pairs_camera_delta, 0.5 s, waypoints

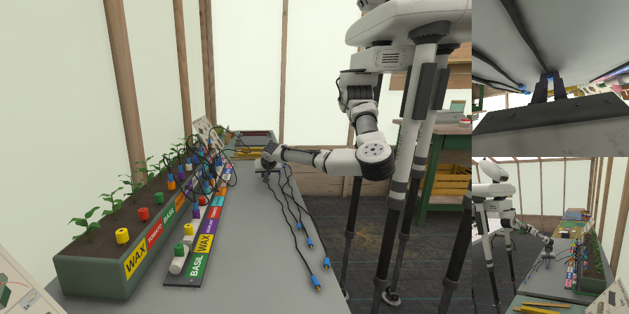R 140 85 1107, 0 48 88, -100 3 -2, 12. Base. Camera 413, -2 -96 -28

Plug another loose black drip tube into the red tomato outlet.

position x=-38 y=-63 z=-85 rotation rx=-20.6 ry=+13.2 rz=+5.9 grip=-12
